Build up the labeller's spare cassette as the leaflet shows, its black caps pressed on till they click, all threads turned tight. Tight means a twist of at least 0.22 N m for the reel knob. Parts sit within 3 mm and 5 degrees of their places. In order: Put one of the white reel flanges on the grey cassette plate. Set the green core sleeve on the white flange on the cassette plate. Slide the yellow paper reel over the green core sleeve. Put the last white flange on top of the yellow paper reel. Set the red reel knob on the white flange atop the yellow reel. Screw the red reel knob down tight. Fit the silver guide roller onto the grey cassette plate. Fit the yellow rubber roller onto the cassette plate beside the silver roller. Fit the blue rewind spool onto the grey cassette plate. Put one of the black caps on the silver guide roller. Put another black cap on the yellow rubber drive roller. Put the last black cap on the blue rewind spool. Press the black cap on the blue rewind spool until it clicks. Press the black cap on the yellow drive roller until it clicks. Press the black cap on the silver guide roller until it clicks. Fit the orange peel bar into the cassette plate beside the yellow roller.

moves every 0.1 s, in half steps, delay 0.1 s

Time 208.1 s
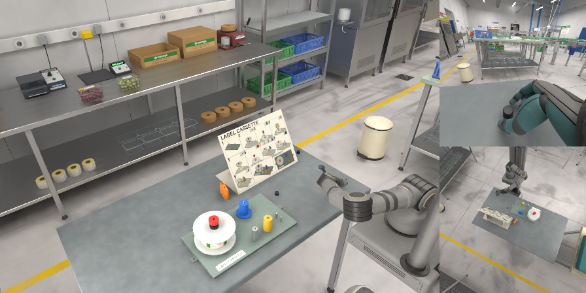C533 R630761555498575566600500503021t513516604i513563606m505536562e606696449

hold
Rt500502501i500496500
Rt500508501i500490500
Rt500512500i501487499
Rt500511500i500493500
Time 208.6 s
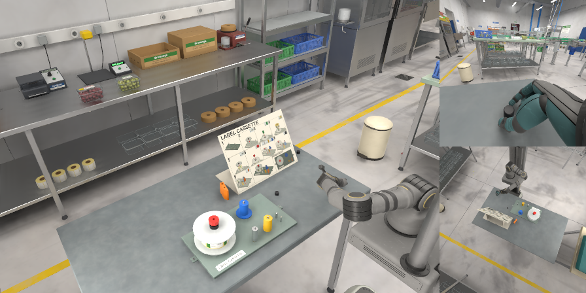C533 R630761555498575566600500503014t513520605i513557606m505536562e606696450

Rt500505500i500495500
Rt500502499i500496499
Rt500506497i501490496m500500498
Rt501512496i502486495m500500497
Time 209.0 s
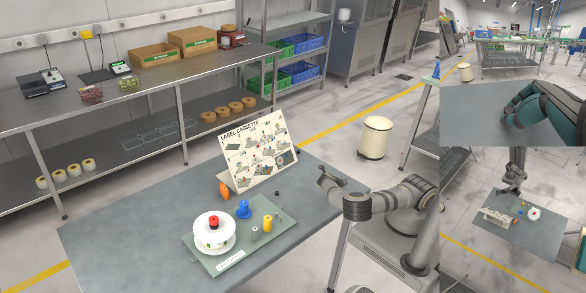C533 R630761555498575566600500503007t513524605i513553606m505536562e606696450

Rt501514496
R501492501t501514496m500500497
R501482501
R501462501i502488496m500500497
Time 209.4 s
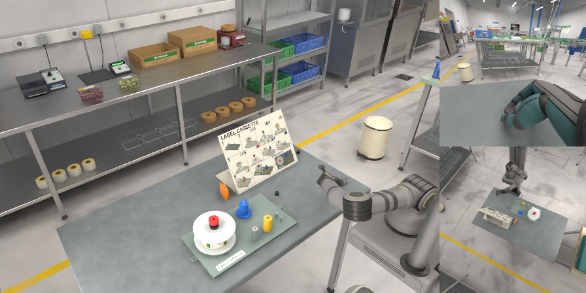C533 R630760555498575566600500503005t513526604i513550605m505537559e606696450

R500448500
R499446501
R501456501m500500498
R503472503
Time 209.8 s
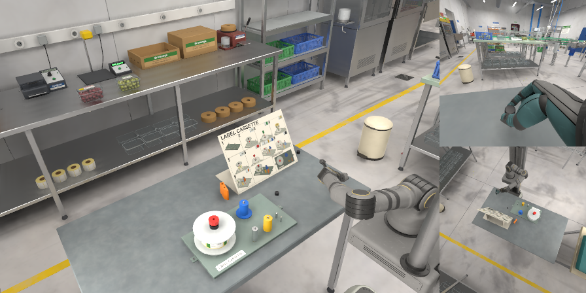C533 R630752555498575566600500503005t513526604i513550605m505537557e607692448

hold
Rm500500498
hold
hold
R484498502500492500500m500501499
